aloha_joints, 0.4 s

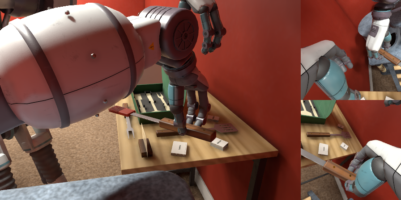R joints 82 28 -72 103 76 -67 -11, 623 98 234, 4 -6 -100, 16 99 -5, 22, tips 22 42 152, 29 84 154, 6 85 154. L joints -5 137 12 129 88 -28 43, 571 264 404, -2 11 -99, -92 39 6, 65, tips 21 -15 153, 30 -100 155, 6 -101 155. Torso joints 536. Base. Camera 803 -357 502, -49 78 -38, 85 53 -1
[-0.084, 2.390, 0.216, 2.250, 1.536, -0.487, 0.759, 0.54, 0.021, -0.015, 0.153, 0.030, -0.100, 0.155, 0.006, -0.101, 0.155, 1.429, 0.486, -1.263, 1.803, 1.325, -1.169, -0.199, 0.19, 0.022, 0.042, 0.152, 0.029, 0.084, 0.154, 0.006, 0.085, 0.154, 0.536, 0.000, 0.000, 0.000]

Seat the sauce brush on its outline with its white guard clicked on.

[-0.166, 2.317, 0.283, 2.240, 1.263, -0.791, 1.367, 0.55, 0.021, -0.015, 0.153, 0.030, -0.101, 0.155, 0.006, -0.100, 0.155, 1.429, 0.532, -1.248, 1.826, 1.354, -1.176, -0.222, 0.06, 0.025, 0.069, 0.142, 0.029, 0.064, 0.148, 0.007, 0.077, 0.152, 0.535, 0.000, 0.000, 0.000]
